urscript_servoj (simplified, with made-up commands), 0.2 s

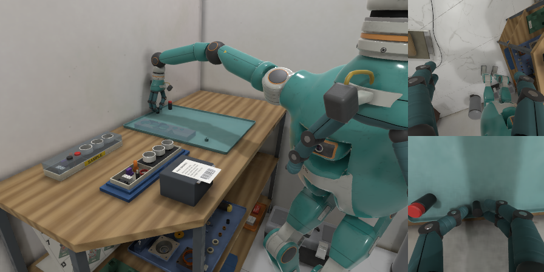R joints 84 111 -100 44 138 -72 -84, 309 -804 32, 6 -2 -100, 87 49 4, 26, tips 0 -22 145, 12 21 146, -12 21 147. L joints 155 75 -102 83 -60 103 -51, 522 263 288, 0 0 -100, 0 -100 0, 126, tips 0 75 145, 12 -74 147, -12 -74 147. Torso joints 356. Base. Camera 783 371 462, -49 -76 -42, -85 53 3
right: servoj([1.4724, 1.9387, -1.7456, 0.7681, 2.4047, -1.2568, -1.4696])
right: rq_move(203)
right: set_thumb([0.000, -0.022, 0.145])
right: set_index([0.012, 0.021, 0.146])
right: set_middle([-0.012, 0.021, 0.147])
left: servoj([2.7129, 1.3069, -1.7744, 1.4550, -1.0385, 1.7987, -0.8845])
left: rq_move(0)
left: set_thumb([0.000, 0.075, 0.145])
left: set_index([0.012, -0.074, 0.147])
left: set_middle([-0.012, -0.074, 0.147])
set_torso([0.356])
set_base([0.000, 0.000, 0.0000])

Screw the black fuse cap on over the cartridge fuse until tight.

right: servoj([1.4729, 1.9391, -1.7449, 0.7680, 2.4038, -1.2571, -1.4695])
right: rq_move(221)
right: set_thumb([0.000, -0.017, 0.145])
right: set_index([0.012, 0.016, 0.146])
right: set_middle([-0.012, 0.016, 0.147])
set_base([0.000, 0.000, 0.0002])
